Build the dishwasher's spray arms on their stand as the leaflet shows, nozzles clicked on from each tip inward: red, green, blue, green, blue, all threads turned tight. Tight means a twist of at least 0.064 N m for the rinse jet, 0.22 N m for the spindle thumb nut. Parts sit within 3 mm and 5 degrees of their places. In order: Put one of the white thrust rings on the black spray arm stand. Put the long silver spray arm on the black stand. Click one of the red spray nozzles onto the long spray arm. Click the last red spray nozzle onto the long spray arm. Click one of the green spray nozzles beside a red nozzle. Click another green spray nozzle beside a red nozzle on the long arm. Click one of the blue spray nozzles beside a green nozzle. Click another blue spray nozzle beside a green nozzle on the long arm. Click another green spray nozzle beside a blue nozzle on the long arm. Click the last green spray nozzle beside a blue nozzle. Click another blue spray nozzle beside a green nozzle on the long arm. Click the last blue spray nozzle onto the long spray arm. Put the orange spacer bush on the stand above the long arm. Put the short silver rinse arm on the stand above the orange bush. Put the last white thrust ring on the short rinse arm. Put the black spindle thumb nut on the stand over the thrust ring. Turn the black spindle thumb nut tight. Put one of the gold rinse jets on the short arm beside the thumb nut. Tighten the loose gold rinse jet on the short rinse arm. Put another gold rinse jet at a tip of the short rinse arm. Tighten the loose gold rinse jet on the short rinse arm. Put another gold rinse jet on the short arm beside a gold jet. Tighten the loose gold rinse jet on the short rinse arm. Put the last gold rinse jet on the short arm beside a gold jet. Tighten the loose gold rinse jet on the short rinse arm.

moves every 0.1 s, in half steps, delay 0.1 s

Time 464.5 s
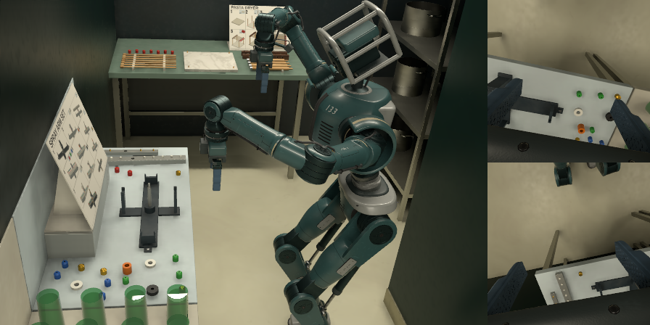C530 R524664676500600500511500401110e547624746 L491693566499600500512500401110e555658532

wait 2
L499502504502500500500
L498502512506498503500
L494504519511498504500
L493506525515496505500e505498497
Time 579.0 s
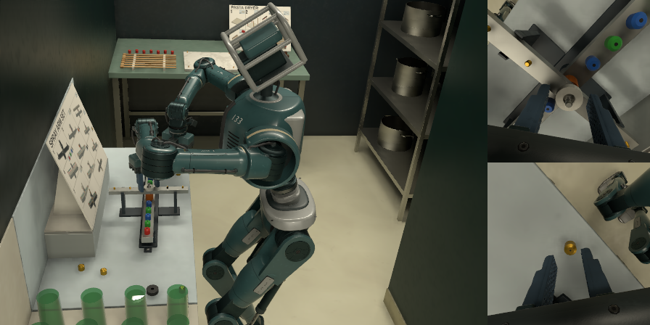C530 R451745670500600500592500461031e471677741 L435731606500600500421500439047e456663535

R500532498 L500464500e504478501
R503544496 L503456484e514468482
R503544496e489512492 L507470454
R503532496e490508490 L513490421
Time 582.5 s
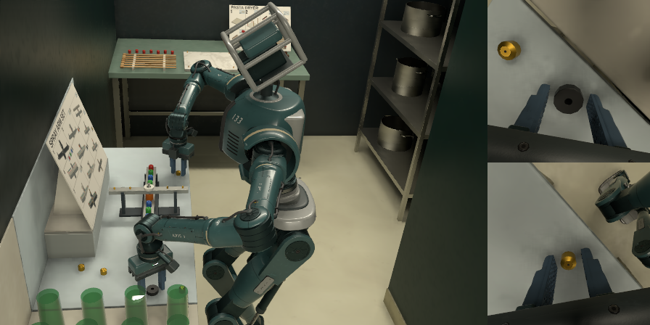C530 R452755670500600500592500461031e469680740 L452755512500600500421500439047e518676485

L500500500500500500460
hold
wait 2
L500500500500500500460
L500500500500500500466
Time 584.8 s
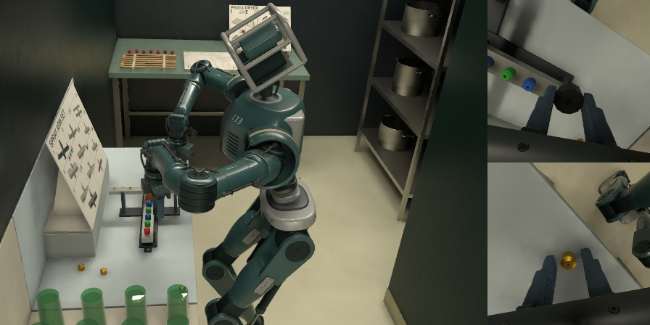C530 R452755670500600500592500461031e469680740 L448725570500600500553500415032e477660505

L471464594500424502500e436466575
L466464599500426502500e440464586
L461464606500430500500
L460470598500448500500
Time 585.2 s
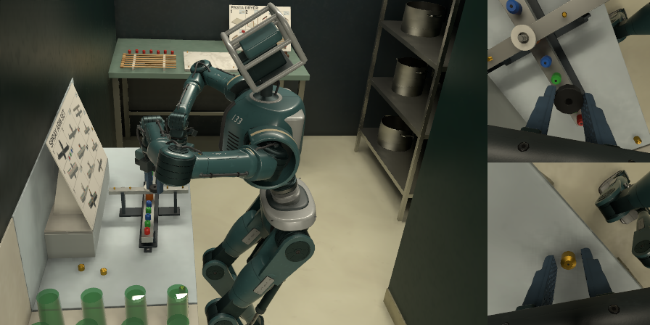C530 R452755670500600500592500461031e469680740 L441717591500600499590500457032e464653524

L467484577502472502500
L477494546502490502500
L488498518
hold
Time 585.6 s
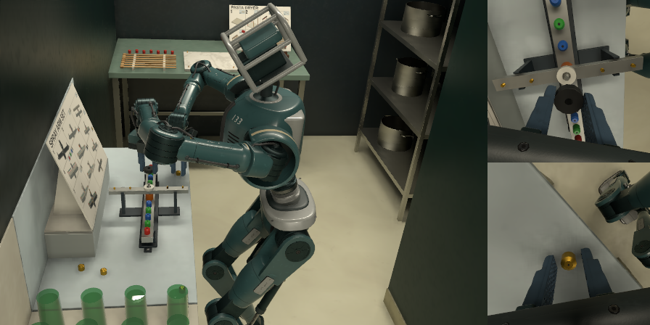C530 R452755670500600500592500461031e469680740 L435714606500600500597500475032e459651535

hold
hold
L502524498
L502544498
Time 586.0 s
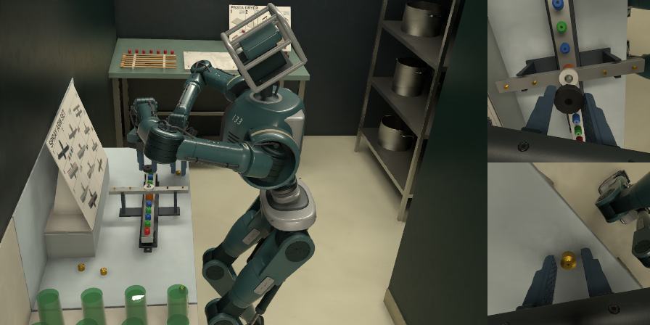C530 R452755670500600500592500461031e469680740 L435714606500600500597500475032e459652535

L502550498
L500542500
L500528500
L500516500
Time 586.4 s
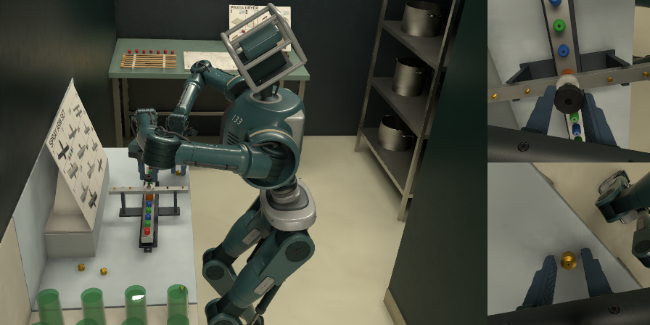C530 R452755670500600500592500461031e469680740 L435724606500600500597500475032e457657535

L502514500
L500516500e500498500
L500510500e500498502
hold
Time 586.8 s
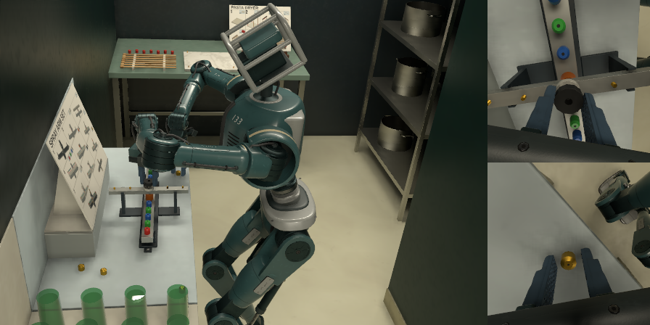C530 R452755670500600500592500461031e469680740 L435727606500600500597500475032e457657536

hold
L500504500500546500504
L500504500500594498500
L500504500500612498500e498510498
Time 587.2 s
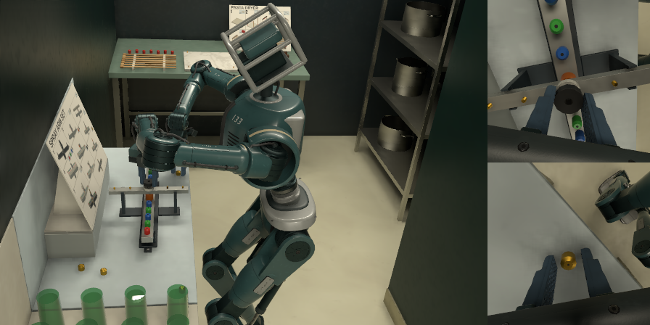C530 R452755670500600500592500461031e469680740 L435727606500600500588500453032e457659535

L502504500500614500500
L502504500498616500500
L502504500498616498500
L502504500498616498500e498510500
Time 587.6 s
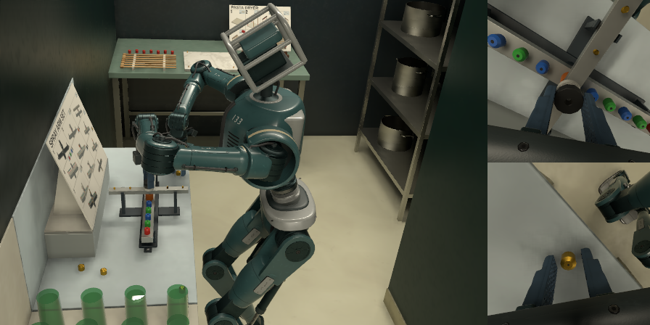C530 R452755670500600500592500461031e469680740 L435727606499600499523499403033e456661535

L502504498498614500500
L502504498500614500500
L502504498498616498500e498510500
L502504498498616500500
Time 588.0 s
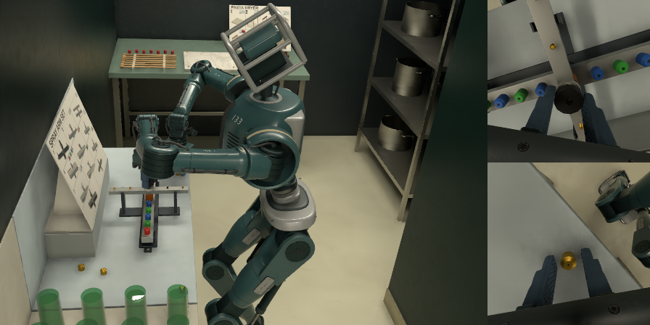C530 R452755670500600500592500461031e469680740 L435727606498600500442499419033e456663535

L502504498498614500500
L502504498498614500500e500504498
L500504498500616500500
L500504498498616500500
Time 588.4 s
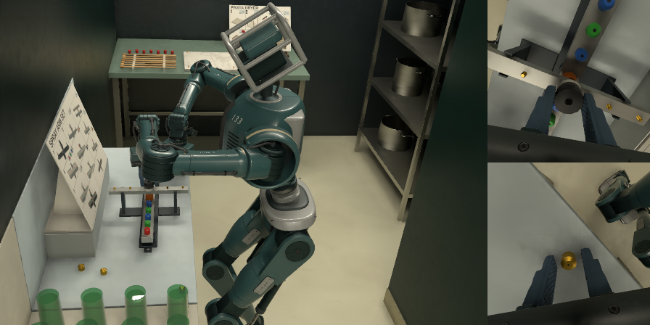C530 R452755670500600500592500461031e469680740 L435727606498600500400498490033e456665534

L500504498498616500500
L500504498500614500500e500506498
L500504498500614500500
L500504498498616500500
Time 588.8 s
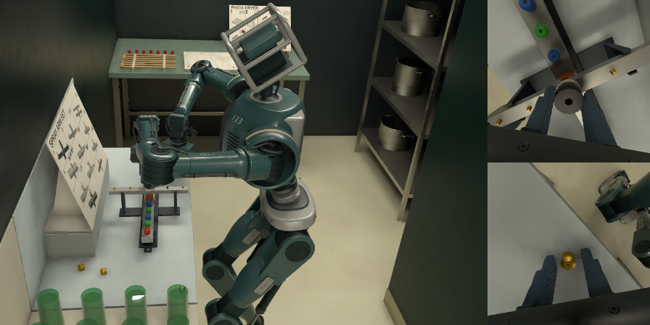C530 R452755670500600500592500461031e469680740 L435727606498600501427498569033e456666533

L500504498498616500500e501504496
L500504498500614500500
L500504498498614500500
L500504500498616500500
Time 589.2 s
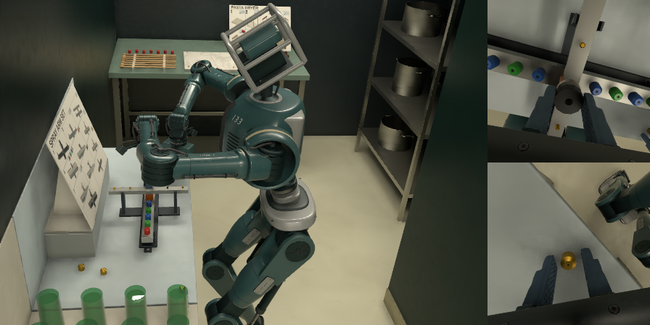C530 R452755670500600500592500461031e469680740 L435727606498600501504499600033e456668533

L500504500500616500500e500502500
L500504500500614500500
L500504500498606500500
L500504500498568500500
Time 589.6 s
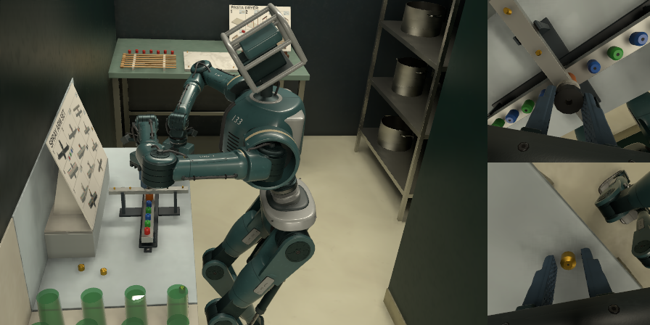C530 R452755670500600500592500461031e469680740 L435727606499600501578500563032e456669533

L500502500500526500500
hold
hold
L500502500500452500510
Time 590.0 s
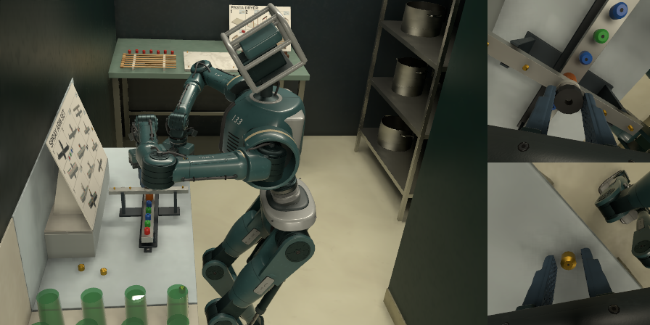C530 R452755670500600500592500461031e469680740 L435727606499600501589500546032e456669533

L500502500500402500508e500494502
L500502500500382500500
L500498498498382500500
L500498498498382500500e499490504
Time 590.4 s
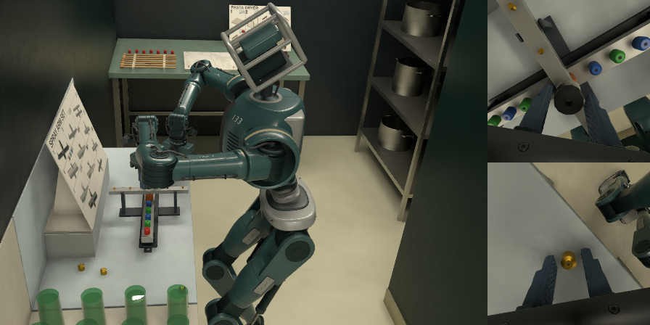C530 R452755670500600500592500461031e469680740 L435728606499600501539500592040e456669533

L500498500500382502500
L502498500500382502500
L502500500500382500500e502488500
L500500500500382498500
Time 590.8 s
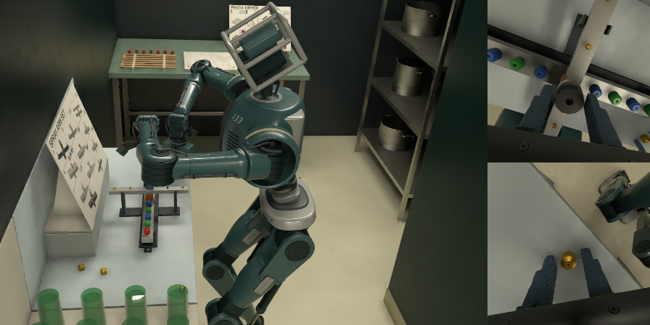C530 R452755670500600500592500461031e469680740 L435727606498600500453499588040e456666534

L498500500500382500500
L500500500500382500500
L500500500500382500500e499492504
L500500500500382500500
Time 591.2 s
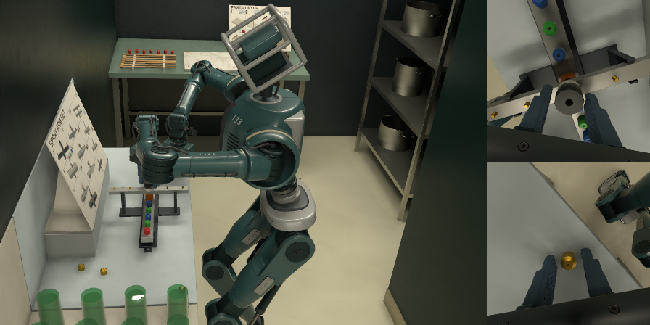C530 R452755670500600500592500461031e469680740 L435727606499600500402499519040e456665534

L500500500500382500500e502486500
L500500500500382500500
L500500500500382500500
L500500500500382500500
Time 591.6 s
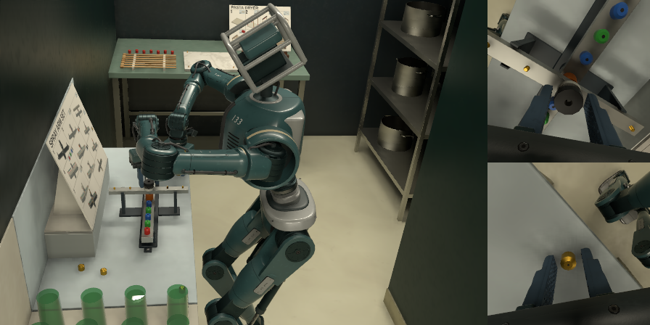C530 R452755670500600500592500461031e469680740 L435727606499600500423499436040e456663534

L500500500500382500500e502486500
L500500500500382500500
L500500500500382502500
L500500500500382500500e502488502
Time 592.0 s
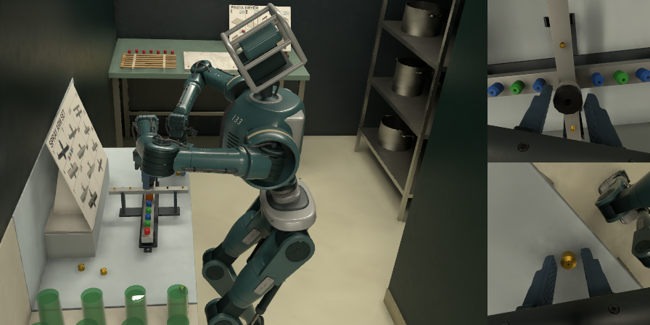C530 R452755670500600500592500461031e469680740 L435727606499600500501500400040e457661535

L500500500500382500500
L500500500500382502500
L500500500500382502500e501486504
L500500500502382500500
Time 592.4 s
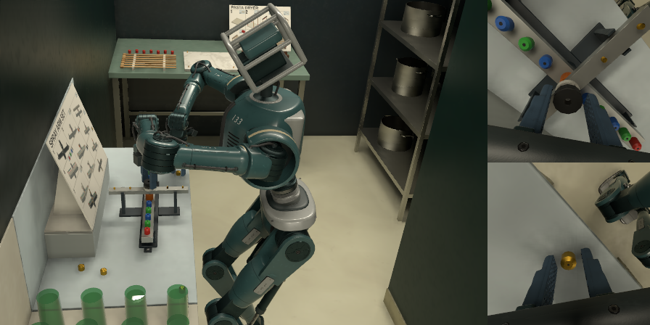C530 R452755670500600500592500461031e469680740 L435727606499600499578501438040e457658536

L500500500502390500500e504484503
L500500500500430500500
hold
L500500500
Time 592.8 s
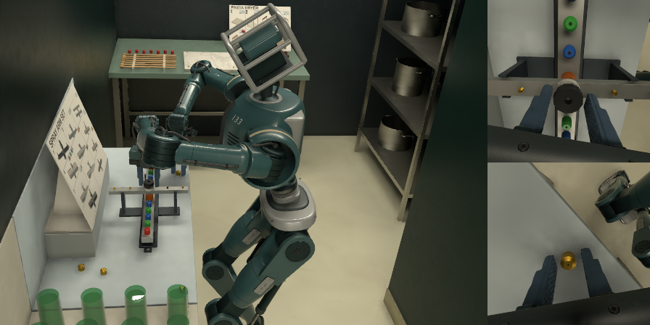C530 R452755670500600500592500461031e469680740 L435727606499600500600501497040e457656536

hold
L500500500500508500486
L500500500500550500500
L500500500500594500500
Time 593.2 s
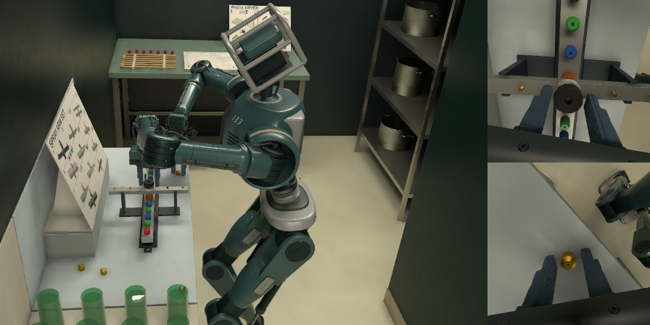C530 R452755670500600500592500461031e469680740 L435727606499600500600501490035e457657536

L502500500500614500500e499510494
L502500500500618498500
L502500500500618498494
L502500498500618500500e499512496
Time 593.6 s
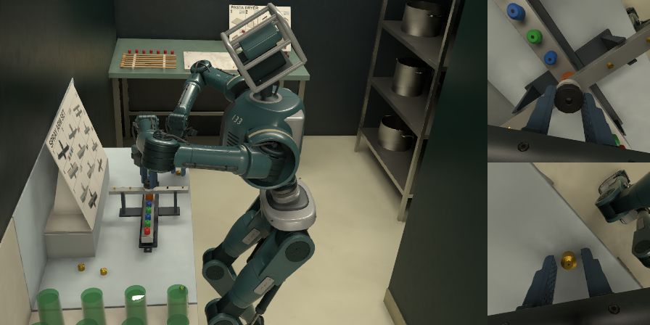C530 R452755670500600500592500461031e469680740 L435727606499600500559501419032e457660535

L502500498500620500500
L502500498498618500500
L502500498498618500500e498510502
L502500498498618498500
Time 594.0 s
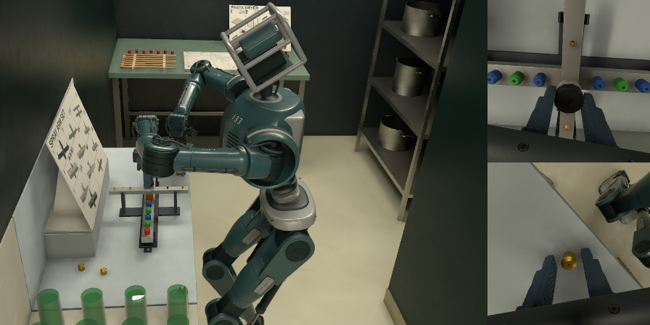C530 R452755670500600500592500461031e469680740 L435727606498600500474500403032e456662534

L502500498498618500500
L502500498498618500500e501504496
L503500496498620500500
L503500496498620500500
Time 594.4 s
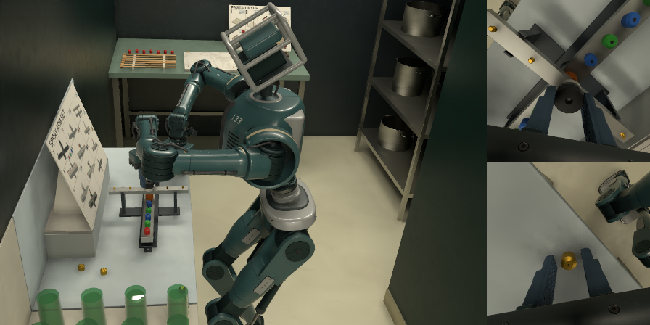C530 R452755670500600500592500461031e469680740 L435728606499600500409499459032e456664534

L503500496498618500500e500504498
L503500496498618500500
L501500496498618500500
L501500496498618500500e500504498
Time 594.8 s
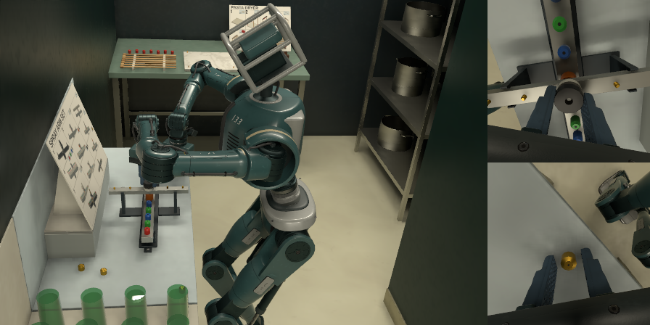C530 R452755670500600500592500461031e469680740 L435728606499600500411499546032e456666534

L500500498498618500500
L500500498498618500500
L500500498500618500500e500502498
L500500498500618500500
